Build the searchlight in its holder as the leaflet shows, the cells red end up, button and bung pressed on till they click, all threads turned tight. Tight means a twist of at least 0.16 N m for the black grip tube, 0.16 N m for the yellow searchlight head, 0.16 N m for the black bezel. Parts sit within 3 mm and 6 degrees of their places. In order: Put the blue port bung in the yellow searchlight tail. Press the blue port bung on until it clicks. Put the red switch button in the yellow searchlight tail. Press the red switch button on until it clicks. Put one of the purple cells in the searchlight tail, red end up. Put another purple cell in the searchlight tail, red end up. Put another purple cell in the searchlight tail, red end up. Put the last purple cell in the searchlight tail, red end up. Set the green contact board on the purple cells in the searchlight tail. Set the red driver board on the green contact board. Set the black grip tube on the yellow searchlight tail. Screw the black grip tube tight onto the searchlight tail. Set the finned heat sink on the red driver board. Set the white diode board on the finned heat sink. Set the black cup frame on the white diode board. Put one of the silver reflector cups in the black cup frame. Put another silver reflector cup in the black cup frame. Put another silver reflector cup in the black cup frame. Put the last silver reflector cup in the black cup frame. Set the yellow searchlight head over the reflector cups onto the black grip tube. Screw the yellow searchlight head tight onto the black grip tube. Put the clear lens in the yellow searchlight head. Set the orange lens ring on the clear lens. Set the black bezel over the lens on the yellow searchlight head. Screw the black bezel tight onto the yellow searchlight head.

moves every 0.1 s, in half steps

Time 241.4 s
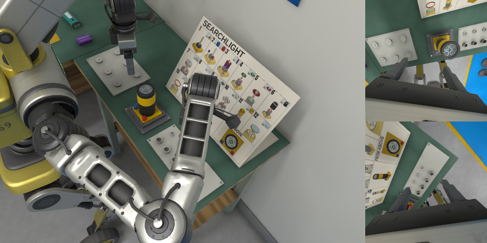C555 R518672351500600500484500401080e501629281 L469666417501600500520500402090e432617482

L454488554e438498541
L462490543e448500531
L474492531
L482496520
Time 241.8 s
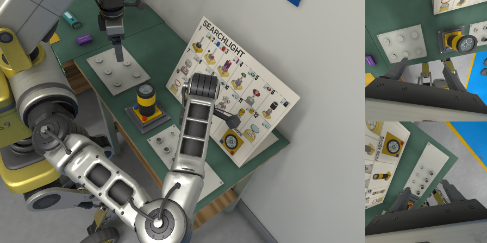C555 R518672351500600500484500401080e501629281 L459663429501600500519500402090e421617490

L491498511
hold
hold
hold
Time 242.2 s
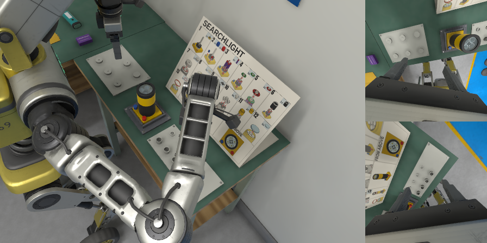C555 R518672351500600500484500401080e501629281 L458663430500600500520500402090e419617491

hold
hold
hold
hold
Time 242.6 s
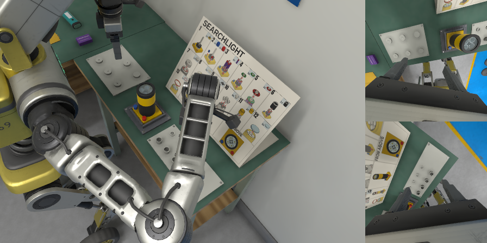C555 R518672351500600500484500401080e501629281 L458663430500600500520500402090e419617490

hold
hold
hold
hold
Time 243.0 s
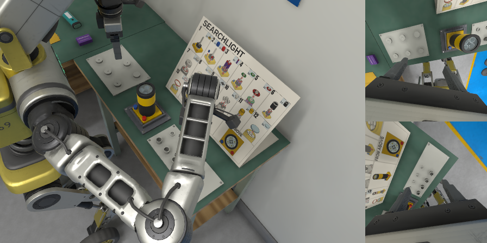C555 R518672351500600500484500401080e501629281 L458663430500600500520500402090e419617490

done
